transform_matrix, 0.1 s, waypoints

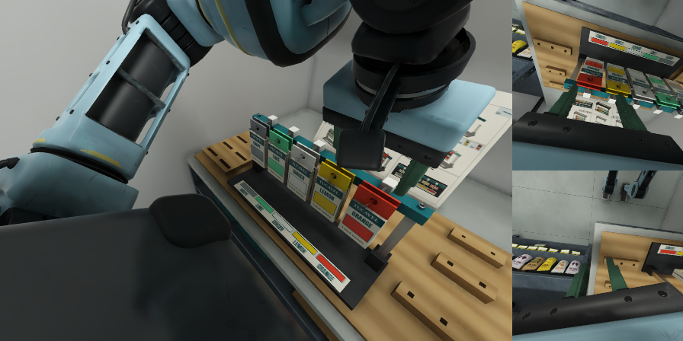R 392 -164 1069, 0 0 -100, -34 94 0, 32. L 412 126 1128, 35 1 -94, -3 100 0, 70. Base. Head 51 41. Camera 174 65 1297, 47 59 -66, 78 -63 0
right matrix: -0.940 -0.342 0.003 0.392 -0.342 0.940 0.002 -0.164 -0.003 0.001 -1.000 1.069; gripper: 0.032
left matrix: -0.935 -0.027 0.355 0.412 -0.027 1.000 0.005 0.126 -0.355 -0.004 -0.935 1.128; gripper: 0.070
base: 0.000 0.000 0.000
head: 0.895 0.724

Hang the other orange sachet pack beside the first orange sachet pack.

right matrix: -0.939 -0.344 0.003 0.393 -0.344 0.939 0.000 -0.164 -0.003 -0.001 -1.000 1.069
left matrix: -0.952 -0.097 0.292 0.393 -0.094 0.995 0.024 0.167 -0.293 -0.005 -0.956 1.128
head: 0.894 0.724
